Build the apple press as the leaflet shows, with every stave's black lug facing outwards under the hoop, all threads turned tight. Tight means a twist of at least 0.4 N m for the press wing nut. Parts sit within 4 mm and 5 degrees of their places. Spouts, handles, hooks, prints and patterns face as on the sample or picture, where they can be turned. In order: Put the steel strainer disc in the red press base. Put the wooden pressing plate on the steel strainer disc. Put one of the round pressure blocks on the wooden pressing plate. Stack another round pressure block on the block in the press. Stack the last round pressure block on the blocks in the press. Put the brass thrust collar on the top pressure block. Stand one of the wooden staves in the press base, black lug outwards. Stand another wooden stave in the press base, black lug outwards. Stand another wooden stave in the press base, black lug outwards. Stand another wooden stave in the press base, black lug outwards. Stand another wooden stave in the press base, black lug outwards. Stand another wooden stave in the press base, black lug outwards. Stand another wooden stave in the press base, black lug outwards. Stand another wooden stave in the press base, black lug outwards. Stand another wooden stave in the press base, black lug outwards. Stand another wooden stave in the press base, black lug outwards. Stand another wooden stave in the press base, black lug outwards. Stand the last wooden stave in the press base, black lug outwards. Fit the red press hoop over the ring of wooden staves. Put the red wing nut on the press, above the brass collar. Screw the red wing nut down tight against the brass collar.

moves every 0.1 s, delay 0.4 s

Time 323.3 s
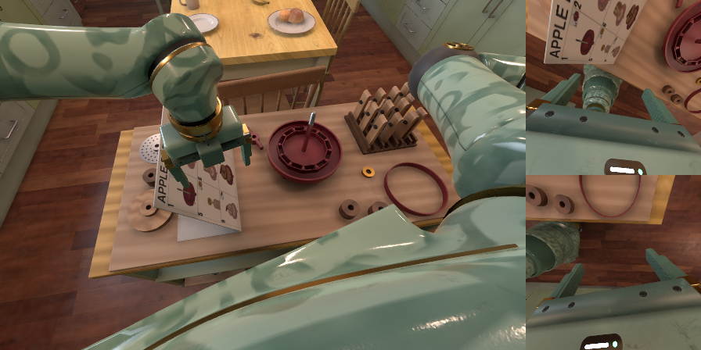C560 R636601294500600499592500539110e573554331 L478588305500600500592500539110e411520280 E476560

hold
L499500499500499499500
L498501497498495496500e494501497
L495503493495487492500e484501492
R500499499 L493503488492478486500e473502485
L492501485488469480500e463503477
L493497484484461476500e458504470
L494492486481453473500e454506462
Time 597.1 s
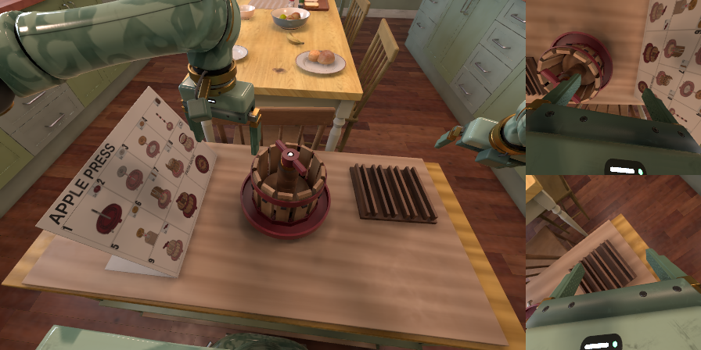C552 R619589339530582548585500448110e633536247 L482575331500600501405500532109e412528310 E507552

hold
hold
hold
hold
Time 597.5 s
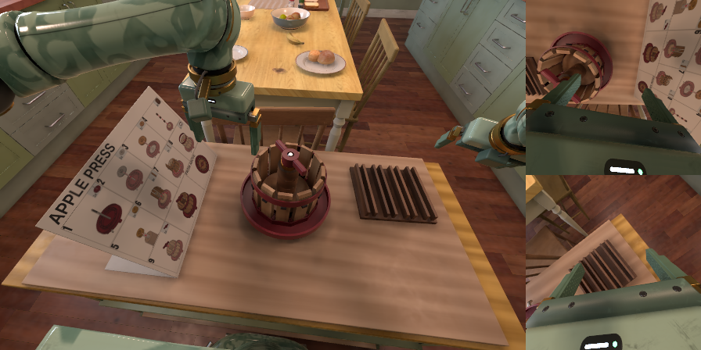C552 R619589339530582548585500448110e633536247 L482575331500600501405500532109e412528310 E507552

done
